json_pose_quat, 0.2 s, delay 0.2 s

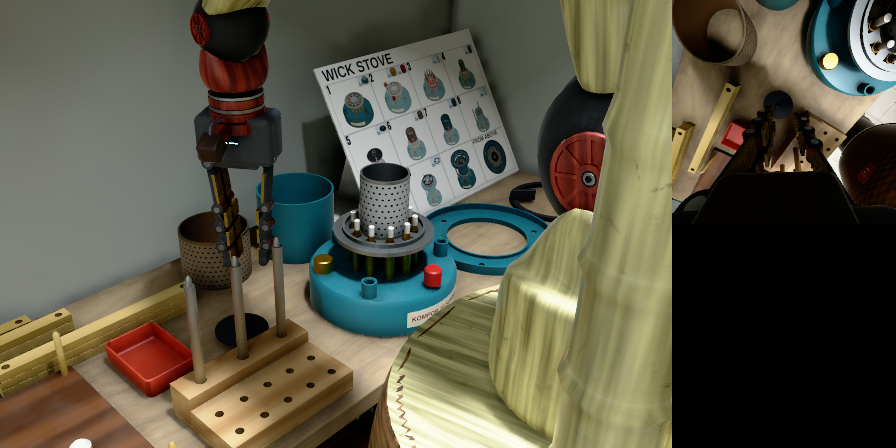R 500 -78 131, 0 0 -100, -88 -48 0, 28. Camera -80 435 564, 57 -68 -46, -77 -64 -1
{"arm": {"position": [0.500, -0.078, 0.131], "rotation": [0.001, 0.860, -0.510, 0.000], "gripper": 0.028}}

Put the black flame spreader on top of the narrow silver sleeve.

{"arm": {"position": [0.506, -0.064, 0.075], "rotation": [-0.002, 0.845, -0.535, 0.004]}}
